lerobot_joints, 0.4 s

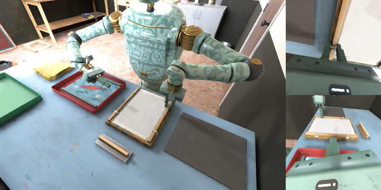R joints 75 51 -76 111 139 -41 109, 477 -39 901, 0 94 -34, 96 10 28, 0. L joints 90 71 -84 135 115 -107 100, 385 279 842, 1 0 -100, 2 -100 0, 20. Torso joints 213. Base. Camera 861 386 1349, -64 -35 -68, -51 86 3
{"right_j1.pos": 75.3, "right_j2.pos": 50.7, "right_j3.pos": -76.4, "right_j4.pos": 110.9, "right_j5.pos": 138.7, "right_j6.pos": -41.2, "right_j7.pos": 109.3, "right_grip.pos": 0, "left_j1.pos": 90.4, "left_j2.pos": 70.6, "left_j3.pos": -84.3, "left_j4.pos": 135.3, "left_j5.pos": 115.4, "left_j6.pos": -106.8, "left_j7.pos": 99.7, "left_grip.pos": 18, "t1.pos": 213.5, "forward.pos": 0.0, "left.pos": 0.0, "turn_left.pos": 0.0}

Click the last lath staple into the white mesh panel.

{"right_j1.pos": 75.4, "right_j2.pos": 50.7, "right_j3.pos": -76.4, "right_j4.pos": 111.0, "right_j5.pos": 138.7, "right_j6.pos": -41.2, "right_j7.pos": 109.4, "right_grip.pos": 0, "left_j1.pos": 91.4, "left_j2.pos": 70.7, "left_j3.pos": -84.1, "left_j4.pos": 135.6, "left_j5.pos": 117.2, "left_j6.pos": -107.9, "left_j7.pos": 100.2, "left_grip.pos": 0, "t1.pos": 213.4, "forward.pos": 0.0, "left.pos": 0.1, "turn_left.pos": 0.0}
